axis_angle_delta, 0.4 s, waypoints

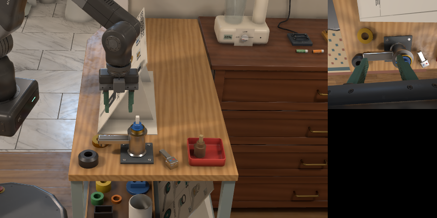R 528 -149 152, 0 -1 -100, 97 26 0, 57. Base. Camera 833 -1473 1031, -11 83 -54, 99 16 5

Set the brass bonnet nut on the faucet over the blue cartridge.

position: -5.9 1.5 -8.6; rotation: 0.09 0.06 0.99 3.9; gripper: 7.3
base: 0.0 0.0 0.0
